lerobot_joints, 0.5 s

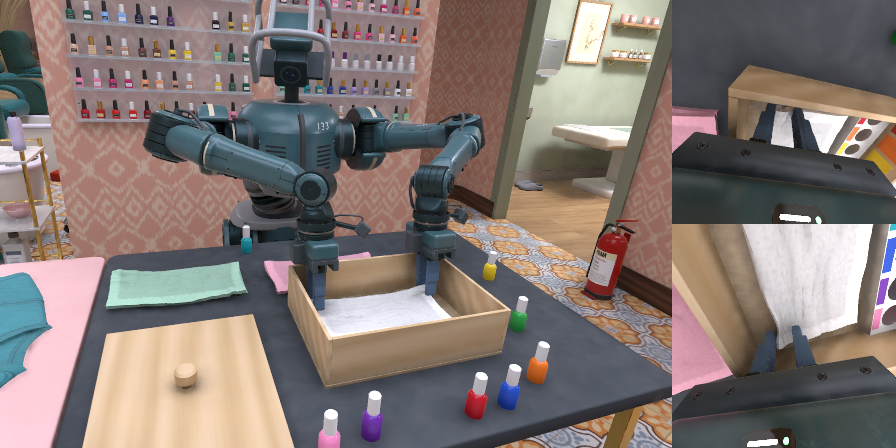R joints 104 19 -110 76 -80 74 -34, 559 -83 34, 13 0 -99, 99 0 13, 24. L joints 104 27 -110 79 -80 75 -40, 564 145 36, 12 0 -99, 99 0 12, 24. Torso joints 254. Base. Camera 1228 -307 457, -87 33 -36, 33 94 6
{"right_j1.pos": 103.7, "right_j2.pos": 18.6, "right_j3.pos": -109.6, "right_j4.pos": 76.5, "right_j5.pos": -80.0, "right_j6.pos": 74.4, "right_j7.pos": -34.4, "right_grip.pos": 21, "left_j1.pos": 104.2, "left_j2.pos": 27.0, "left_j3.pos": -110.0, "left_j4.pos": 79.0, "left_j5.pos": -80.2, "left_j6.pos": 74.9, "left_j7.pos": -40.3, "left_grip.pos": 22, "t1.pos": 253.9, "forward.pos": 0.0, "left.pos": 0.0, "turn_left.pos": 0.0}

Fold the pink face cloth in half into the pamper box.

{"right_j1.pos": 107.3, "right_j2.pos": 18.3, "right_j3.pos": -106.7, "right_j4.pos": 74.1, "right_j5.pos": -76.0, "right_j6.pos": 80.5, "right_j7.pos": -36.8, "right_grip.pos": 22, "left_j1.pos": 108.0, "left_j2.pos": 26.4, "left_j3.pos": -107.5, "left_j4.pos": 76.7, "left_j5.pos": -76.4, "left_j6.pos": 81.5, "left_j7.pos": -42.3, "left_grip.pos": 22, "t1.pos": 254.0, "forward.pos": 0.0, "left.pos": 0.0, "turn_left.pos": 0.0}
